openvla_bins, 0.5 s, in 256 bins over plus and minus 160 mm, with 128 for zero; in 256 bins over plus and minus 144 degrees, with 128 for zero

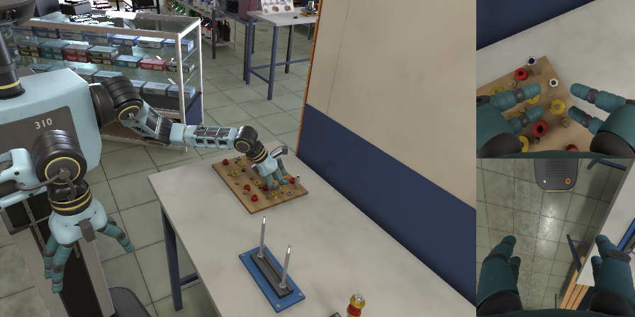R -269 182 619, -4 82 57, 74 -36 57, 112, tips 19 -66 131, 19 66 131, -19 66 131, -19 -66 131. L 157 86 1184, 60 66 44, -2 57 -82, 35, tips 19 25 110, 19 -25 110, -19 -25 110, -19 25 110. Base. Camera 802, 3 -82 -57

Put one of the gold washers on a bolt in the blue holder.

128 128 128 128 128 128 255 128 128 128 128 128 128 128 128 128 128 128 128 128 132 130 128 128 128 78 128 128 128 128 128 128 128 128 128 128 128 128 128 128 128
